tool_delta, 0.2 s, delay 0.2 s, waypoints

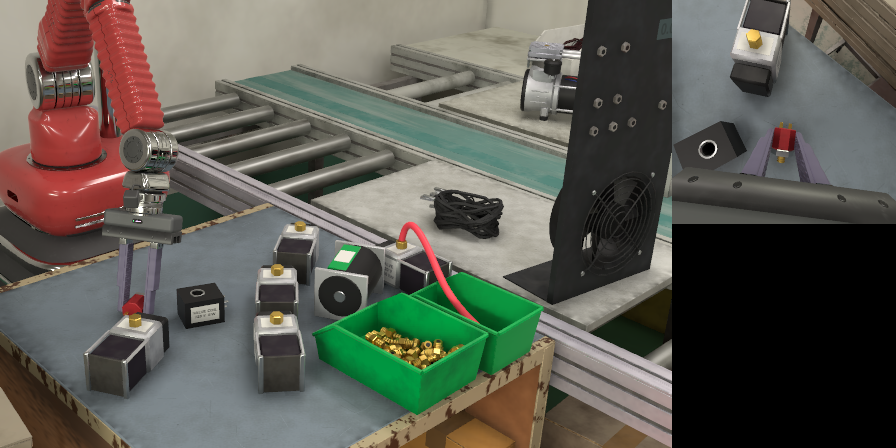R -327 815 1443, -7 94 -32, -97 0 24, 36. Camera 838, 1 41 91, 100 -3 0

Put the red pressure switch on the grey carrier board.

R510500468501500499464
